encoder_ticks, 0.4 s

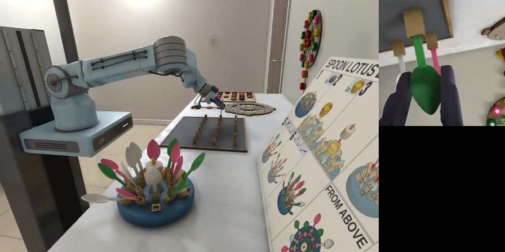R joints 7 78 73 108 78 -100 -39, 603 295 75, 76 0 -65, 1 100 0, 31. Torso joints 519. Camera 663 -674 315, -21 92 -33, 98 21 -4
2130,2934,2878,3278,2938,910,1607,31,519

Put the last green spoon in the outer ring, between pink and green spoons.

2143,2903,2899,3283,2968,915,1587,31,519
